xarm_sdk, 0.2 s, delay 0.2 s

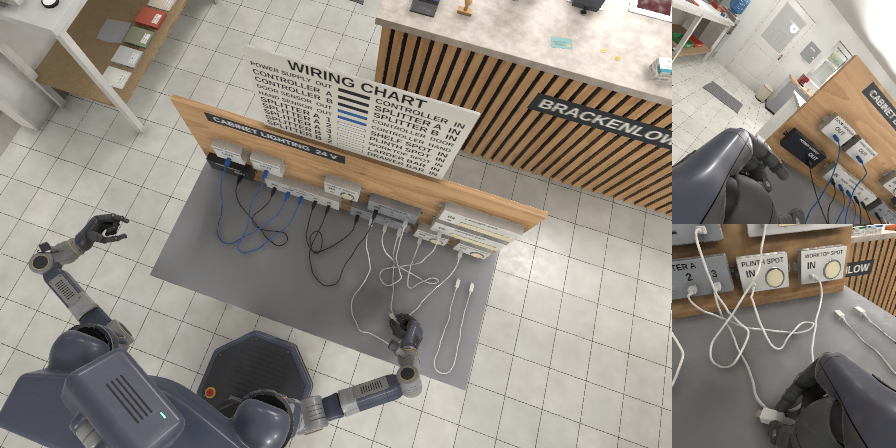R 433 -458 13, 32 56 -76, 87 -50 0, 1, tips 16 35 123, 16 58 124, 7 44 67, -10 40 60, -21 40 54. L 398 441 181, 34 -93 -15, -94 -35 0, 19, tips 15 -23 124, 15 -71 125, 6 -43 74, -10 -40 66, -21 -39 60. Base. Camera 249 -307 1402, 30 10 -95, 33 -94 0
right.set_servo_cartesian([432.9, -457.7, 13.4, -179.9, -40.1, 60.2])
right.set_gripper_position(9)
right.move_thumb(15.5, 34.9, 123.4)
right.move_index(15.9, 58.0, 124.4)
right.move_middle(6.5, 43.8, 67.2)
right.move_ring(-9.8, 39.9, 59.6)
right.move_little(-21.2, 39.9, 53.9)
left.set_servo_cartesian([398.0, 440.6, 180.9, -179.3, -81.6, -70.4])
left.set_gripper_position(167)
left.move_thumb(15.2, -23.3, 124.1)
left.move_index(15.4, -70.8, 125.2)
left.move_middle(6.5, -43.4, 73.9)
left.move_ring(-10.2, -39.9, 66.2)
left.move_little(-21.2, -38.8, 59.9)
base.move(0.0, 0.0, 0.0)

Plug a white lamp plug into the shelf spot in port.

right.set_servo_cartesian([433.6, -456.9, 30.8, -180.1, -39.8, 59.4])
right.set_gripper_position(0)
right.move_thumb(17.6, 58.0, 114.3)
right.move_index(20.5, 35.7, 114.2)
right.move_middle(6.6, 44.8, 63.4)
right.move_ring(-9.7, 41.7, 56.0)
right.move_little(-21.3, 41.1, 51.3)
left.set_servo_cartesian([398.2, 440.5, 181.0, -179.4, -81.6, -70.4])
left.set_gripper_position(165)
left.move_thumb(15.3, -23.3, 124.1)
left.move_index(15.4, -70.7, 125.2)
left.move_middle(6.4, -43.4, 73.4)
left.move_ring(-10.4, -40.1, 65.5)
left.move_little(-21.5, -38.7, 60.0)
base.move(0.1, -0.1, 0.0)
